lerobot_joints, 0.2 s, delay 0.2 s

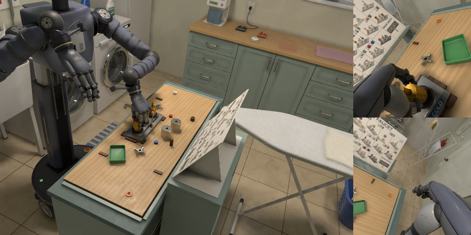R joints 83 57 -44 107 -110 103 -142, 529 -306 1258, 0 0 -100, 100 0 0, 96, tips 15 -12 123, 21 106 124, 4 106 125, -13 107 122, -28 104 102. L joints 56 25 -74 106 29 -79 59, 522 9 938, 0 0 -100, -96 28 0, 33, tips 17 -22 125, 24 -70 125, 6 -70 125, -10 -43 56, -22 -42 51. Torso joints 763. Base. Camera 1193 -858 1774, -39 72 -58, 83 55 12
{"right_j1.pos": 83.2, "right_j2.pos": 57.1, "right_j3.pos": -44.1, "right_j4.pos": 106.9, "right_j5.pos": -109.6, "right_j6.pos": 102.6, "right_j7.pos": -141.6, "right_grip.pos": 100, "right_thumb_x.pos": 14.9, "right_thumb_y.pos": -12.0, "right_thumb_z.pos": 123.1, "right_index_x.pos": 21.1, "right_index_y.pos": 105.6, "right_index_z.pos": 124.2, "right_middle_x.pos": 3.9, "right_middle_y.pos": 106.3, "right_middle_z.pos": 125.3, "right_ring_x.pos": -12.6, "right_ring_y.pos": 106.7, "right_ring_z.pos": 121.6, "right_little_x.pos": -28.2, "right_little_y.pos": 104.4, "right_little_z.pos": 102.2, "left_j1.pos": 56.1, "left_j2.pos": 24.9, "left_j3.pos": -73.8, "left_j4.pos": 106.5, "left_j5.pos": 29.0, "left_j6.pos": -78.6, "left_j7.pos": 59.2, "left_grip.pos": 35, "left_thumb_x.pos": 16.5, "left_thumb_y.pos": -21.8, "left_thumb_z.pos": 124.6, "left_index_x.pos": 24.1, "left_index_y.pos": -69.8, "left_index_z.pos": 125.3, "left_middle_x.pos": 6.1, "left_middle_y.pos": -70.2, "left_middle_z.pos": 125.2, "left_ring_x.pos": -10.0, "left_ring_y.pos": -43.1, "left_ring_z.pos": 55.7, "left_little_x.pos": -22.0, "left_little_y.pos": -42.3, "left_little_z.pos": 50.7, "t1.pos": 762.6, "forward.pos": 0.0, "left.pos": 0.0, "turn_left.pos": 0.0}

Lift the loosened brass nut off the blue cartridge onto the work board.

{"right_j1.pos": 83.3, "right_j2.pos": 57.0, "right_j3.pos": -44.2, "right_j4.pos": 107.0, "right_j5.pos": -109.6, "right_j6.pos": 102.7, "right_j7.pos": -141.5, "right_grip.pos": 100, "right_thumb_x.pos": 14.9, "right_thumb_y.pos": -12.0, "right_thumb_z.pos": 123.1, "right_index_x.pos": 21.1, "right_index_y.pos": 105.6, "right_index_z.pos": 124.3, "right_middle_x.pos": 3.9, "right_middle_y.pos": 106.3, "right_middle_z.pos": 125.3, "right_ring_x.pos": -12.6, "right_ring_y.pos": 106.7, "right_ring_z.pos": 121.6, "right_little_x.pos": -28.2, "right_little_y.pos": 104.3, "right_little_z.pos": 102.2, "left_j1.pos": 56.4, "left_j2.pos": 24.9, "left_j3.pos": -73.6, "left_j4.pos": 107.0, "left_j5.pos": 29.5, "left_j6.pos": -79.4, "left_j7.pos": 59.0, "left_grip.pos": 19, "left_thumb_x.pos": 15.8, "left_thumb_y.pos": -41.7, "left_thumb_z.pos": 119.3, "left_index_x.pos": 22.4, "left_index_y.pos": -58.6, "left_index_z.pos": 123.2, "left_middle_x.pos": 6.3, "left_middle_y.pos": -59.4, "left_middle_z.pos": 122.2, "left_ring_x.pos": -10.2, "left_ring_y.pos": -43.4, "left_ring_z.pos": 55.6, "left_little_x.pos": -21.6, "left_little_y.pos": -42.3, "left_little_z.pos": 50.7, "t1.pos": 762.6, "forward.pos": 0.0, "left.pos": 0.0, "turn_left.pos": 0.0}
